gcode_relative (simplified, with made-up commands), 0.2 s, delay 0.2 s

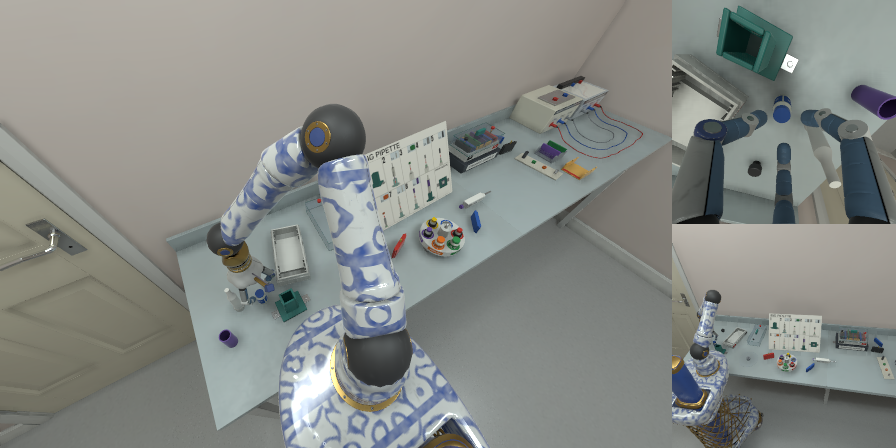R 399 148 896, 1 -1 -100, 10 99 -1, 45, tips 0 -30 147, 26 15 147, -26 15 146. Base. Camera 5 112 1596, 53 -32 -78, -52 -86 0

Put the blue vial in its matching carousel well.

G91 G1 X0.3 Y-1.2 Z-9.3 A0.0 B0.0 C0.0 S35.1
M100 (thumb) 0.0 4.6 0.0
M100 (index) -4.8 -2.8 0.0
M100 (middle) 3.8 -1.8 0.0
